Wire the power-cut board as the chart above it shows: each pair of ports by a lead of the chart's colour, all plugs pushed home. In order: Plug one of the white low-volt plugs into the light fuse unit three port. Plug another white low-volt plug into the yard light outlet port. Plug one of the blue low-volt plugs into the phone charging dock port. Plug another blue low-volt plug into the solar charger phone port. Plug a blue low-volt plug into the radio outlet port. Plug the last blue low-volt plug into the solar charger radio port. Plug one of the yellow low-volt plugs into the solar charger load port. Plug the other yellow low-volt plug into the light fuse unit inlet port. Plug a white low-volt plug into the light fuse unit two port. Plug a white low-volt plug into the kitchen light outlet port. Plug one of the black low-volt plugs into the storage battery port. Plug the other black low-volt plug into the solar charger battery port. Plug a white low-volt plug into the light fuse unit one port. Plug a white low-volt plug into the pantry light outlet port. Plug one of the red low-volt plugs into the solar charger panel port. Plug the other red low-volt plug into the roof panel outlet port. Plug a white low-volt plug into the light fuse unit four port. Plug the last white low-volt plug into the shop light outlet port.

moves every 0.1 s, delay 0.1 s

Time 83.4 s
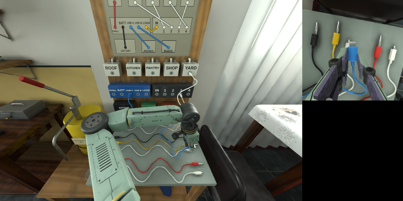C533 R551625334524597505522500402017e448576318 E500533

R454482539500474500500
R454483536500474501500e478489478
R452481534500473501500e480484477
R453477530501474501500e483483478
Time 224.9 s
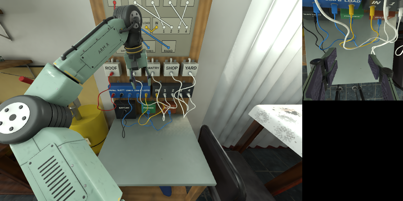C533 R487551364510597523599489501060e437541292 E500533

R456531470499500504500e468523463
R456530470500501504500e472514453
R456527468500501505500e476511449
R455523466500500505500e481507445
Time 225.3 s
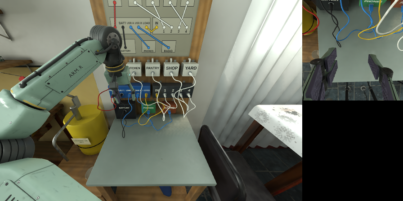C533 R468564351505597524600495500060e422549275 E500533

R455524467500500503500e485509444
R456527469500500502500e488515448
R460530471e493513450
R466531475e495514455
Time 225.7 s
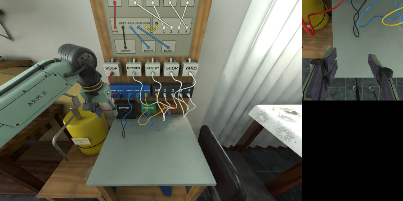C533 R449575337500597525600500500060e415555251 E500533

R477527482e497514471
R488520491e498512487
R496512497e499507496
Re500501500
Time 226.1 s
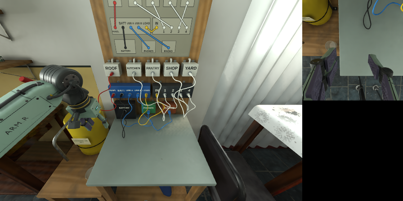C533 R440586331500597524600500500060e413561237 E500533

hold
hold
hold
hold
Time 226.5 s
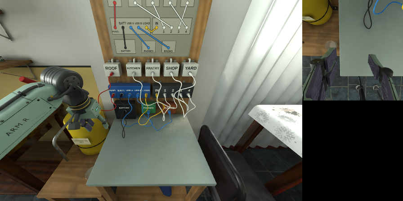C533 R440586331500597524600500500060e413562237 E500533

hold
hold
hold
hold
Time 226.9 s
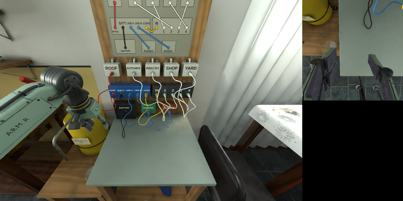C533 R440586331500597524600500500060e413561237 E500533

hold
hold
hold
hold
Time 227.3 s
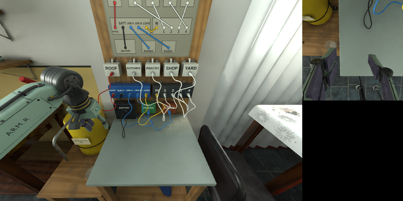C533 R440586331500597524600500500060e413561237 E500533

done
